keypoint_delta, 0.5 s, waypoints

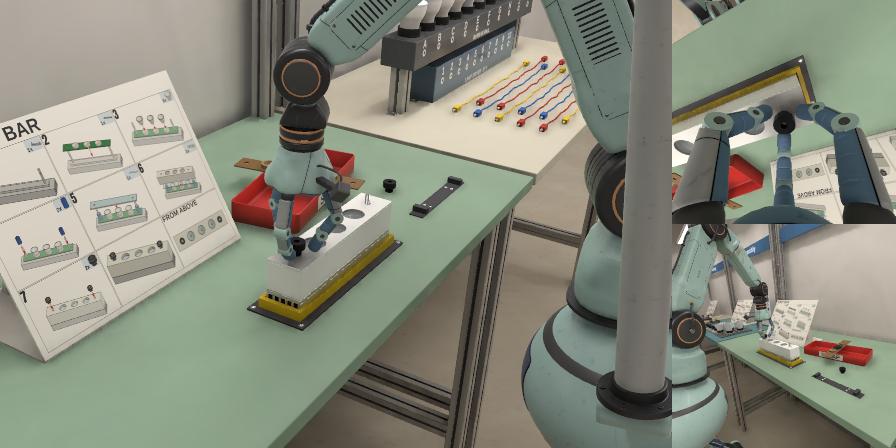R -27 543 1020, -1 100 0, -99 -1 -13, 32, tips 0 -24 146, 21 12 147, -20 12 146. Base. Camera 647, 2 45 89, 100 -5 0

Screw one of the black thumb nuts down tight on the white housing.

R500500500464499538536501462t500500500i500500500m500500500 B500500500
